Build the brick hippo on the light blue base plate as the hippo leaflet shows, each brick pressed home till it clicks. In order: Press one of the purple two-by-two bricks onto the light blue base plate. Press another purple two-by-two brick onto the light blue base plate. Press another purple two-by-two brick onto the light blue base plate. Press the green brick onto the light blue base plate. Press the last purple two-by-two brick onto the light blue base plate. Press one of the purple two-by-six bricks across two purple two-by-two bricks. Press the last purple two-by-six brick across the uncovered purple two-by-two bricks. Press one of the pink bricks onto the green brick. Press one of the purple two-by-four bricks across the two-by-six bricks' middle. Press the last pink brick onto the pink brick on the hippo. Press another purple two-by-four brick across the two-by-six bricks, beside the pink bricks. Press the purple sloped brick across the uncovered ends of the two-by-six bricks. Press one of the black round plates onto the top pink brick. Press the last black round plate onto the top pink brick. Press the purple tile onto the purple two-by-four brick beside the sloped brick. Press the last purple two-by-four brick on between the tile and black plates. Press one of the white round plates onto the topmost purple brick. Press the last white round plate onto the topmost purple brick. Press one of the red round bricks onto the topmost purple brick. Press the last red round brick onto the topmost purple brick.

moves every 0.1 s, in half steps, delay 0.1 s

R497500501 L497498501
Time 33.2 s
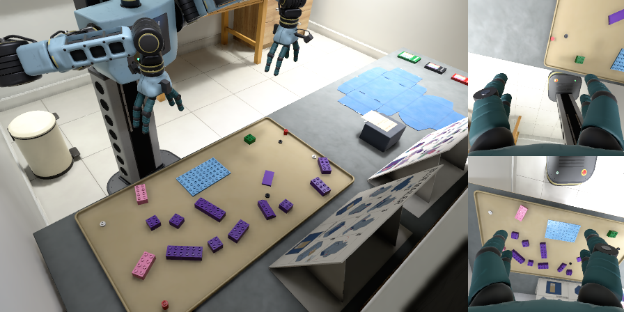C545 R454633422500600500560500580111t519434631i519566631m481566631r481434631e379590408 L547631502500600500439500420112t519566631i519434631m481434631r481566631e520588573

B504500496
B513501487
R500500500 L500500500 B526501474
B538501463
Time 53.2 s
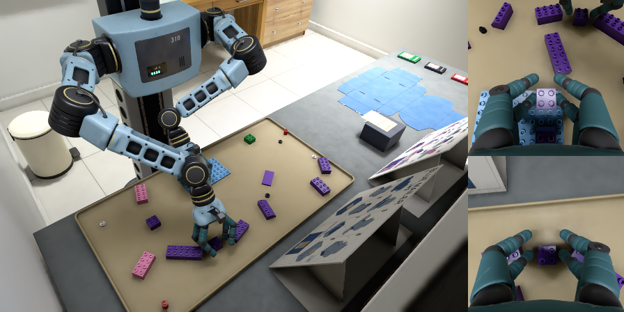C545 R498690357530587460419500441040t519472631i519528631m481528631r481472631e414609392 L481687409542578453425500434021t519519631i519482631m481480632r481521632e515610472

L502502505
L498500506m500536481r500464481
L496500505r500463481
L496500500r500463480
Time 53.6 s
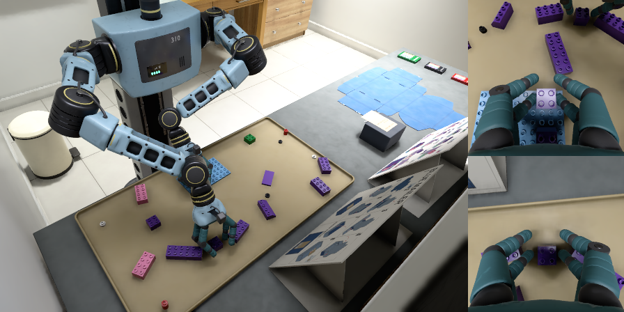C545 R498690357530587460419500441040t519472631i519528631m481528631r481472631e414609392 L481688409542578453425500434021t519519631i519482631m481480632r481521632e515610472

L498500499
Lm500536480r500463479
L501500503
Lm500537480r500462479
L503504503m500537479
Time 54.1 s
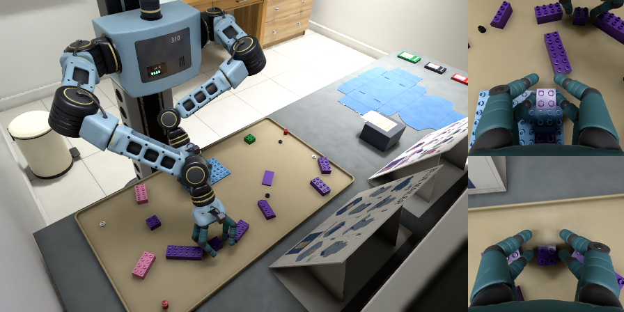C545 R498690357530587460419500441040t519472631i519528631m481528631r481472631e414609392 L481688409542578453425500434021t519519631i519482631m481480632r481521632e515611472

L501508503
L501514503
L501516503
L501520503
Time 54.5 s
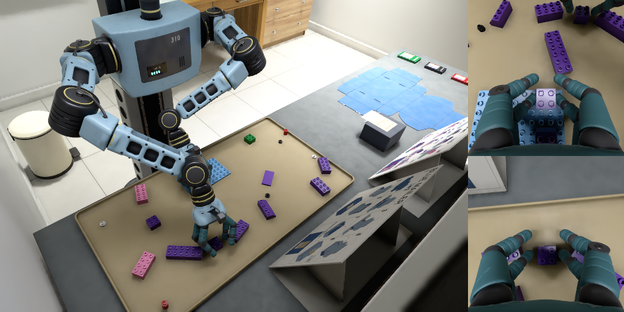C545 R498690357530587460419500441040t519472631i519528631m481528631r481472631e414609392 L481689409542578453425500434021t519519631i519482631m481480632r481521632e515611472

Lr500462479
hold
Lm500538479r500462479
hold
hold
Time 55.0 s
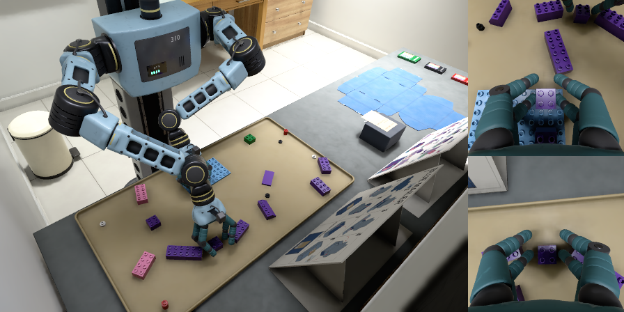C545 R498689357530587460419500441040t519472631i519528631m481528631r481472631e414609392 L481689409542578453425500434021t519519631i519482631m481480631r481520632e515612472

R502502501t500510500i500495500m500495500r500505500 L501506503t500512500i500487500m500527485r500473485
R502504501 L501500503t500519500i500481500m500519489r500482489
Rt500505500i500495500m500495500r500505500 L501498503i500482500m500516490r500485490
Rt500503500i500494500m500495500r500505500 Lm500513492r500487492
Ri500495500m500495500r500505500 Lm500510494r500490494
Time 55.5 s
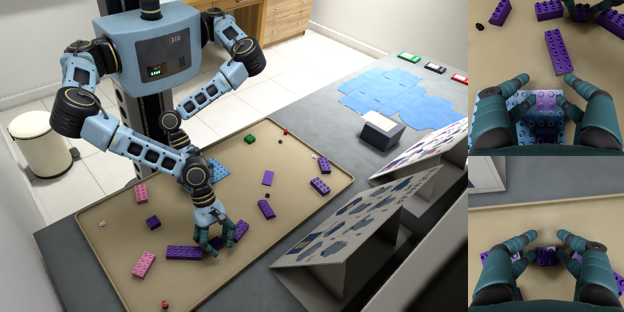C545 R499690357530587460419500441027t519480631i519524631m481524631r481476631e414609392 L481690409542578453425500434054t519536631i519466631m481479629r481522629e515612472

Ri500496499m500496499r500504499 Lm500507496r500492496
R499498504t500509497i500487495m500485495r500515495 Lm500504498r500495498
Rt500515494i500478490m500475490r500525490 Lm500501500r500498500
Rt500514494i500479491m500475490r500525490 Lm500498501r500501501
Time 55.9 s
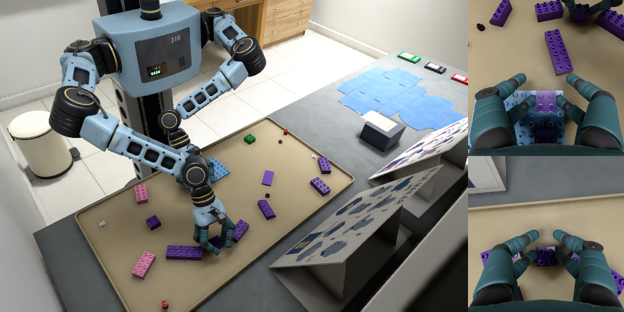C545 R498690357530587460419500441014t519485630i519515629m481521631r481478631e414609392 L481689409542578453425500434059t519538631i519463631m481478628r481522627e515611472

Rt500494502i500507503m500497500r500503500 L499498502m500496502r500504502
Rr500503500 Lm500493502r500507502
Rt500490504m500496500r500504500 Lm500490502r500510502
Rr500506500 Lm500489502r500512502
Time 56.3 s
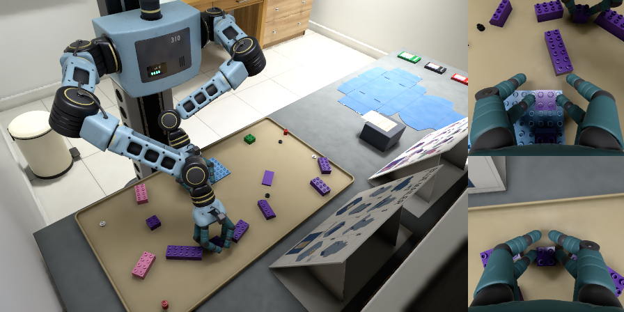C545 R498690357530587460419500441013t519484630i519514629m481522632r481478632e414609392 L481689409542578453425500434059t519538631i519462631m481473629r481526630e515611472

Rm500494499 Lm500491501r500510501
R499498504m500493499r500507499 Lm500494501
Rr500508498 Lm500496500
Rm500492498
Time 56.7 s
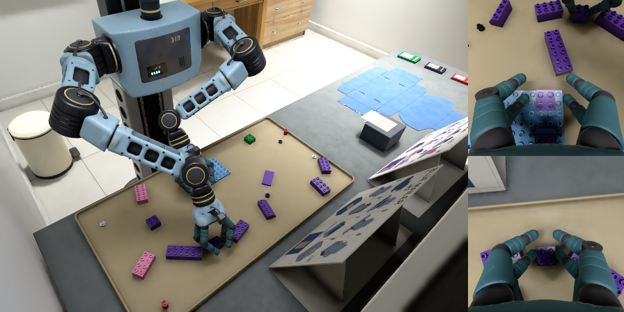C545 R498690357530587460419500441020t519482631i519518631m481522632r481478633e414609392 L481689409542578453425500434059t519538631i519462631m481464631r481537631e515611472

R500498504m500491498r500509497
hold
Rm500490497r500510496
Rm500489497
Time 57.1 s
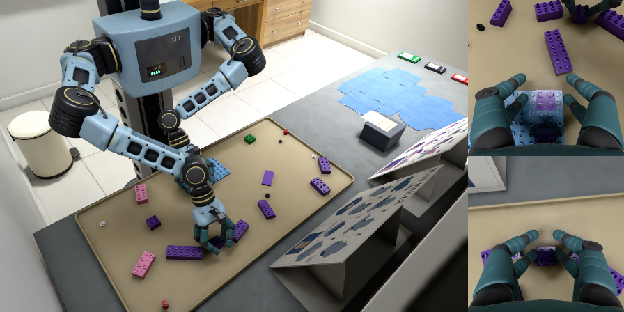C545 R498690357530587460419500441020t519482631i519518631m481522632r481479632e414609392 L481689409542578453425500434059t519538631i519462631m481462631r481537631e515611472

Rr500510496 L501490503t500488500i500511500m500512500r500489500
Rm500488496r500511496 L501474503t500493499i500510499m500510499r500490499
Rm500487496 L498466499t500496500i500504500m500504500r500496500
Rr500512497 L490468492t500495500i500505500m500505500r500495500
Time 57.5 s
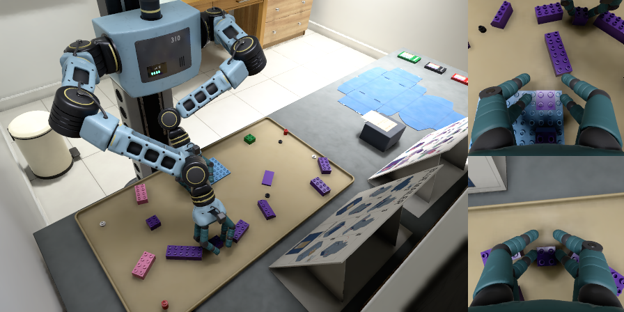C545 R498690357530587460419500441020t519482631i519518631m481522632r481479631e414609392 L481687409542578453425500434044t519530631i519470631m481470631r481530631e515611472

Rm500486495 L481478484500498500500t500493499i500510498m500510498r500490498
Rr500513496 L472486474t500482495i500526492m500526492r500474492
Rm500486495r500514496 L472494474t500496499i500506499m500506499r500495499
Rm500486495r500515496 L481502484t500503502i500495502m500495502r500505502
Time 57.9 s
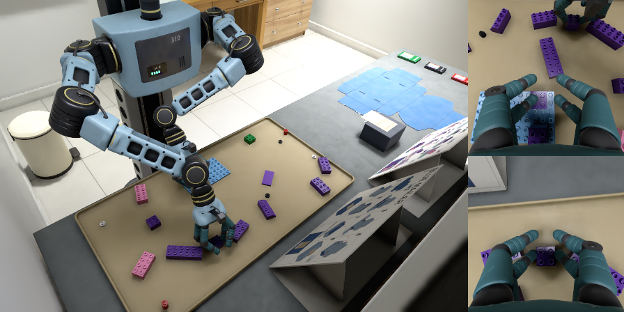C545 R498690357530587460419500441020t519482631i519518631m481521632r481478632e414609392 L478684406542578453425500433020t519519628i519484628m481484628r481516628e513609471

Rm500485495 L492510493t500508503
Rr500516495 L498516499
Rm500484495 L501520498
Rr500517494 L501522498
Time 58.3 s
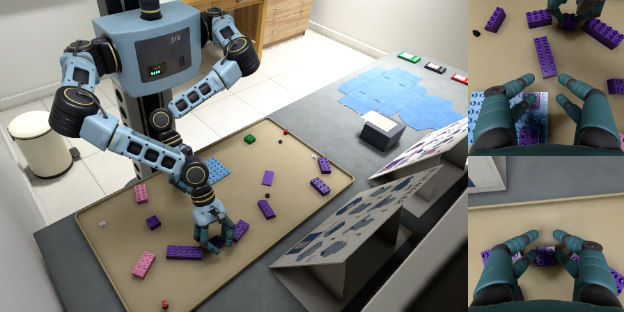C545 R498690357530587460419500441020t519482631i519518631m481521632r481478632e414609392 L476685404542578453426500433035t519526631i519475631m481476630r481525631e510611470

Rm500484494r500518494 L499522497m500497501
Rm500483494
Rr500519494 L500516500
Rm500482494 L501508503m500497503
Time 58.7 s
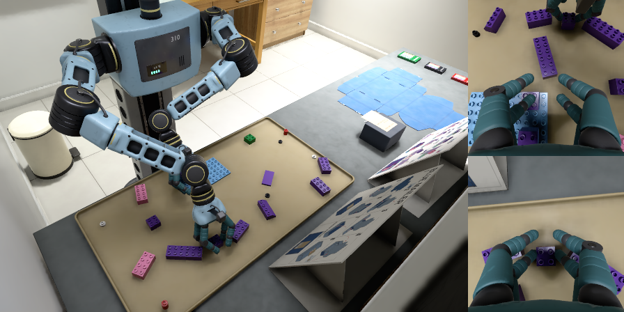C545 R498690358530586460419500441020t519482631i519518631m481521632r481478632e414609392 L476686403543577454426502433035t519526631i519474631m481475629r481526631e509612470

Rr500520493 L500498504
L500488506
Rm500481493r500521493 L500484506
Lm500497502
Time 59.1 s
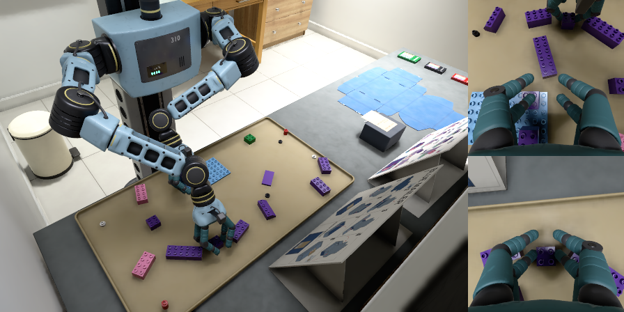C545 R498690357530587460419500441020t519482631i519518631m481521632r481479632e414609392 L476685404542578454425501434035t519526631i519474631m481474631r481526631e509611470

Rm500480492r500521492 Lm500499501
Rr500522492 Lm500501499
Rm500479492 L501498503
hold
Rr500523491 Lm500501499
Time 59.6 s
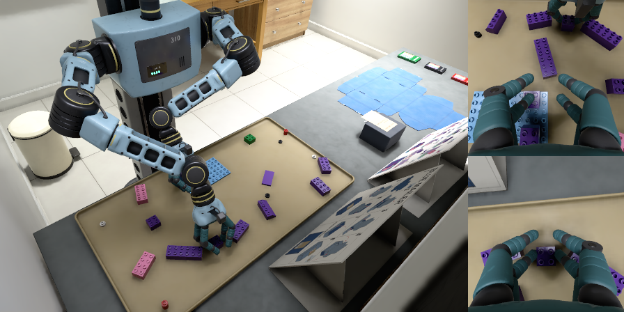C545 R498690357530587460419500441020t519482631i519518631m481521632r481479632e414609392 L476684404542578453425500433035t519526631i519474631m481473631r481526631e510610470

Rm500478492
Rr500524490 L507492503500504500500t500505500i500495500m500496500r500505500
Rm500477491 L518478503501516503500
Rr500525490 L537472504501532503500
L555478509503548503500
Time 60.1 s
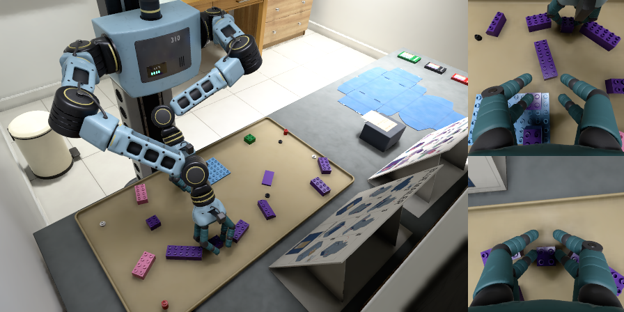C545 R498690357530587460419500441020t519482631i519518631m481521632r481479632e414609392 L478682404540578452423500437043t519530631i519471631m481471631r481529631e512609471

R500482504m500476490 L570488514506560502500
R500454506r500526489e494474500 L574496525507566503500m500499500e601468576
R496434531499498502500m500475490 L576498536507570503500e600466589
R493428568499496502500 L575498551507570503500
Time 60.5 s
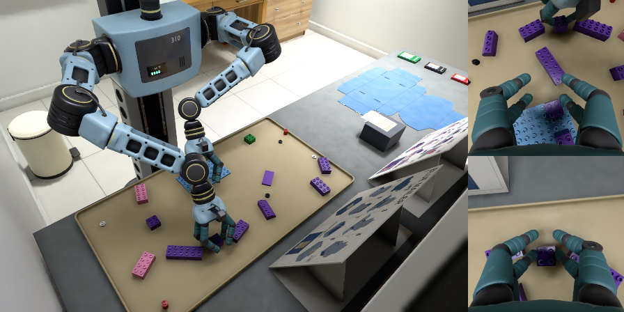C545 R498687358530587460419500441020t519482631i519518631m481521632r481479632e413608392 L488680406522580444407501464045t519531631i519470631m481470631r481530631e526604480

R488440613499494502500r500527488 L572498567507570503500
R486454649500494500500m500474489 L572498584507570503500
R485474668500492500500 L569498602506570500500
R484492678500492500500m500473489r500528488e520476510 L568498621506570500500e562474643
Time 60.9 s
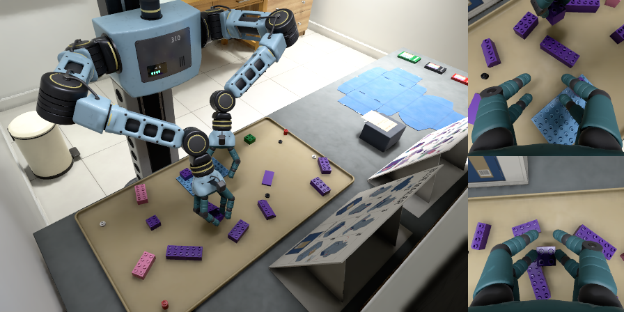C545 R497677375531586460421500439020t519482631i519518631m481521632r481479632e410600392 L499680416499583444400501502045t519531631i519469631m481469631r481530631e541599496

R482514682500492500500e542488514 L565500640507570498500e560500663
R481536684499492502500m500473488 L564500654507570498500e555538689
R483550669501492503500m500472488r500529487 L562500670507570498500e537574712
R487550643502492501500 L560502685507572498500e509582718
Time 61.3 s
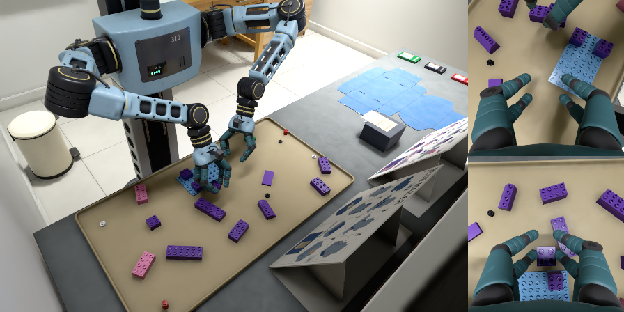C545 R495680403532586461424499436020t519482631i519518631m481521632r481479632e414597394 L510680437480584450408501540045t519531631i519469631m481469631r481530631e552597521

R490536601 L554502680507566498500
R492520559m500471487r500530486 L542500656507558498500
L524500613507542498500
L511500565
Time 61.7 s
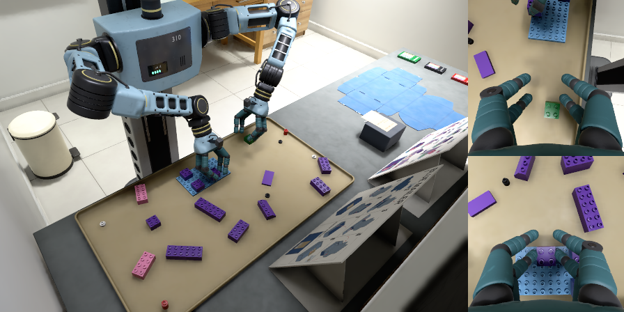C545 R494685419533586462425500433020t519482631i519518631m481521632r481479632e424600396 L519680465466586461427502568045t519531631i519469631m481469631r481530631e552609555

Rm500470486r500531486 L504500529504512500500
hold
Rm500469486r500531485
Rr500532485
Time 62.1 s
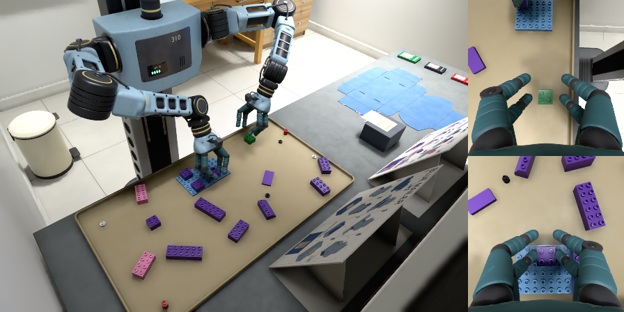C545 R494686419533586463425500433020t519482631i519518631m481521632r481479632e424601397 L520680470463586465432501574045t519531631i519469631m481469631r481530631e549611562

Rm500469485
Rm500468485
Rr500532484
Rr500533484
Rm500467484
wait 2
Rm500466483r500534483
L498500499
R496500499
Rm500465482 L496500499
Rr500535482
hold
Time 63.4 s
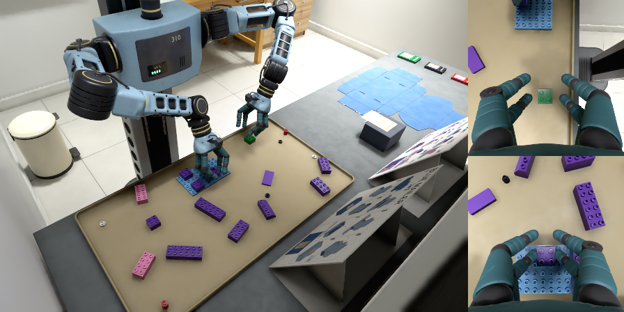C545 R494686419533586463425500433020t519482631i519518631m481521632r481480632e424601396 L520680470463587466432500574045t519531631i519469631m481469631r481530631e550611562

hold
R499504497502502501500m500464481r500536481 L500516500500498500500
R499506497 L502532501
R499510497501502503500m500463481 L502544501
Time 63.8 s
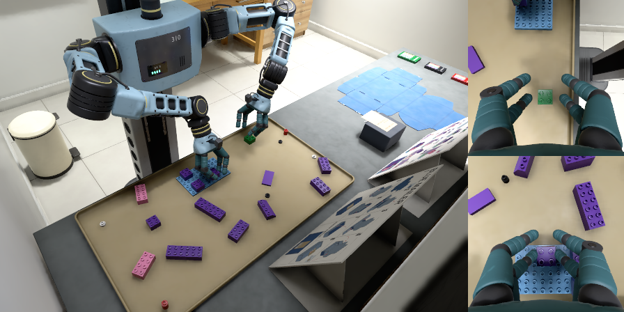C545 R494686419533587463425500434020t519482631i519518631m481521632r481480632e424601396 L520682470463587466432500573045t519531631i519469631m481469631r481530631e550611561

R499510497501502503500m500463480e506504502 L500546500500498500500e504518489
R498510499e506504502 L499538502
R498508499r500537480e504506501 L499528502
R497506501m500462479e499506497
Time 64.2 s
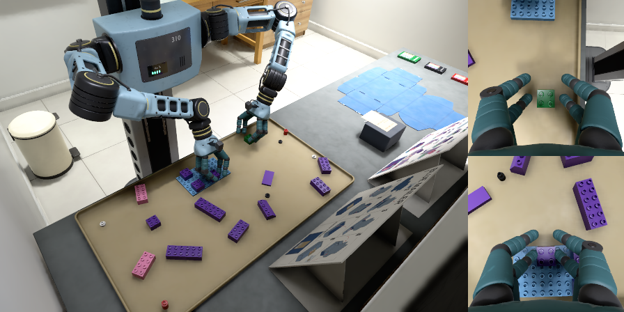C545 R494688418531587463425499434020t519482631i519518631m481521632r481480632e425602397 L520689470463586466432500573045t519531631i519469631m481469631r481530631e550613560

R497508501
R497514501 L498502499
R497518501r500538479
R497524501
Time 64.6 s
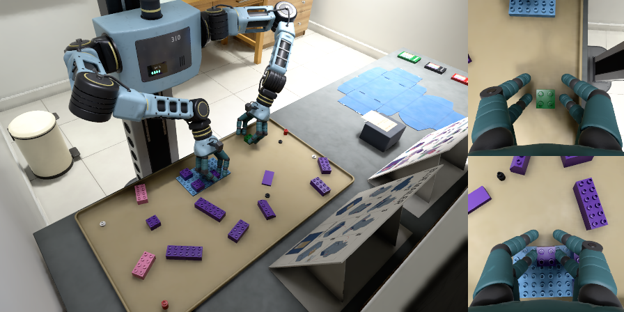C545 R494688418532587463425500434020t519482631i519518631m481521632r481480631e425602397 L521690470463586466431500573045t519531631i519469631m481469631r481530631e551614559

R497526501
R498526499
R496526499
hold
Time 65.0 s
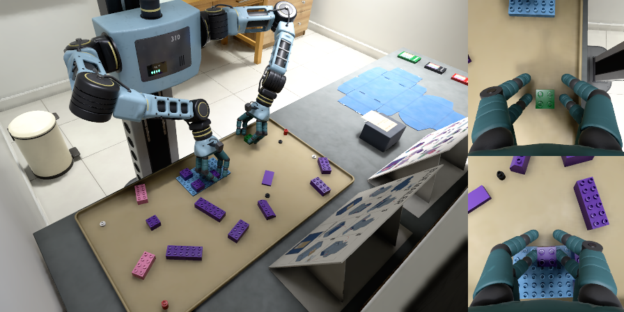C545 R494689419532587463425500434020t519482631i519518631m481521631r481481631e425603397 L520690470464586465431500573045t519531631i519469631m481469631r481530631e551614559

hold
Rr500536480
hold
Rr500536481
hold
L499498497
hold
Rr500536482
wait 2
R496510499t500487500i500513500m500472485r500524488 L499502497t500488500i500512500m500512500r500488500
R496500500t500485500i500516500m500476487r500520490
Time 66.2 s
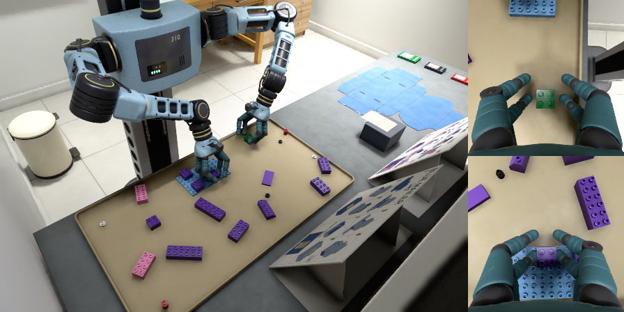C545 R494689419532587463425500434020t519482631i519518631m481521631r481481631e425603396 L520690470464586465431500573045t519531631i519469631m481469631r481530631e551614559

R496498500m500479488r500517491 Lt500497500i500502500m500502500r500498500
Ri500508500m500481490r500516493 L497500501t500493498i500512497m500512497r500488497
Rm500483492r500514494 Lt500486494i500523490m500524490r500476490
Rt500499500m500486494r500512495 Lt500476490i500536482m500537482r500463482
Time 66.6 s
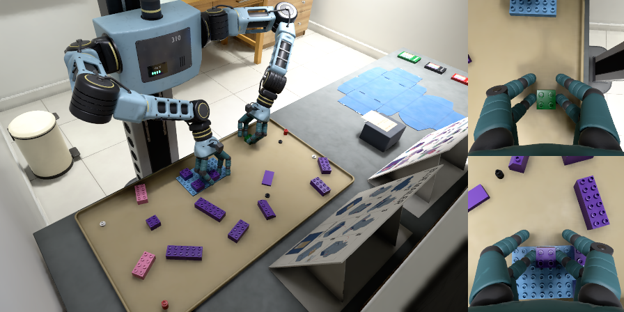C545 R494689418531588463425499434049t519467631i519533631m481520629r481478630e425603396 L521690470463587466431500573028t519522631i519478631m481477631r481523631e551614559

Rm500489495r500511496 Lt500480491i500530483m500537480r500463480
Rm500492497r500509497 Lt500492497i500513493m500532484r500468484
Rm500494498r500507498 L498500499t500510505i500484507m500502500r500498500
Rm500497499r500505498 Lt500511505i500483507m500503500r500497501
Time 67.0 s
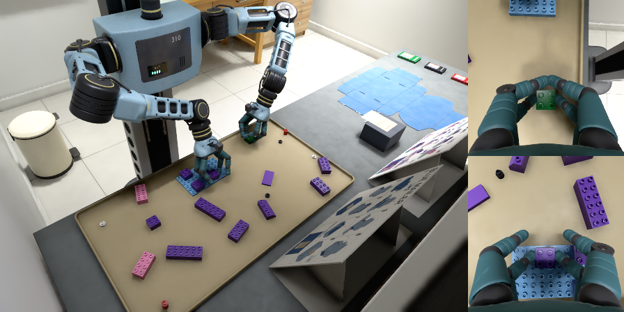C545 R494689419531587463425499434051t519466631i519534631m481520628r481477629e425603396 L521690470463586466431500573000t519508626i519498624m481479631r481521630e551614559

Rm500499500r500503499
Rm500501501r500501499 Lm500505500r500495500
Rm500503502r500499500 Lm500506499r500494499
Rm500505502r500497501 Lm500507499r500493499
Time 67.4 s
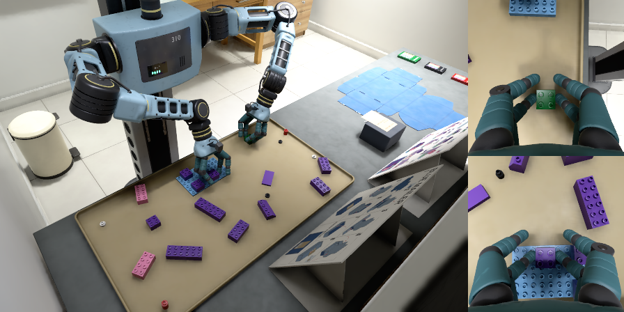C545 R494689419531587463425499434051t519466631i519534631m481522629r481477629e425603396 L521690470463586466431500573020t519519631i519483630m481478632r481522632e551614559

Rm500506502r500495501 L496502500t500499500r500492499
Rm500508501r500492502 Lm500508498r500492498
Rm500508501r500492501 Lr500491498
Lm500509498
